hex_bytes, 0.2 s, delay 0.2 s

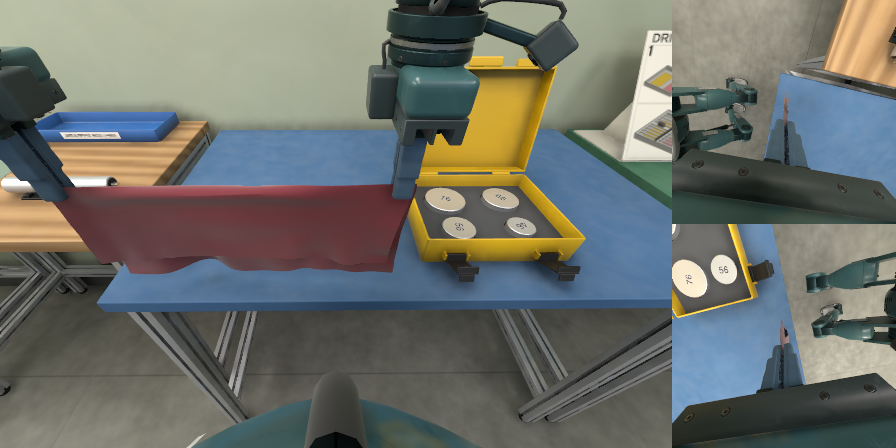R 72 170 253, 0 100 1, 1 1 -100, 2. L -304 170 249, 1 100 0, 0 0 100, 2. Base. Head 0 42. Camera 1183, 0 67 74, 100 0 0

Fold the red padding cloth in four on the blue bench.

800800800800800800FD6800800800800800800FB1800800800800800
